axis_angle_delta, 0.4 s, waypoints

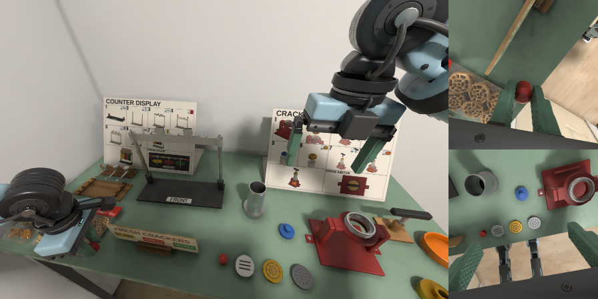R 471 -131 294, 0 0 -100, 0 -100 0, 110. L 340 377 53, 1 1 -100, -94 -35 -1, 21. Base. Camera 213 15 491, 80 13 -59, 17 -99 0

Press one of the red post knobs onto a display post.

right position: 0.0 0.0 0.0
left position: -0.1 0.1 10.2; rotation: -0.01 0.01 1.00 13.2; gripper: 0.0
base: 0.0 0.0 0.0
